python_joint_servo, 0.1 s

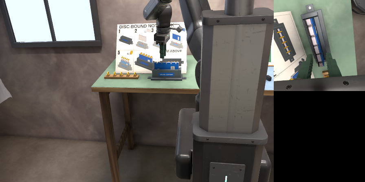R joints -30 47 71 1 59 -51, 599 237 138, 4 4 -100, -99 16 -3, 28. Torso joints 464. Base. Camera -708 87 551, 88 21 -42, 20 -98 -7
arm.servo_j([-0.521, 0.813, 1.248, 0.015, 1.026, -0.896])
arm.gripper.move(0.028)
torso.move(0.464)
base.move(0.000, 0.000, 0.000)

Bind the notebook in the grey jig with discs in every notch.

arm.servo_j([-0.574, 0.790, 1.293, -0.008, 0.899, -0.540])
arm.gripper.move(0.029)
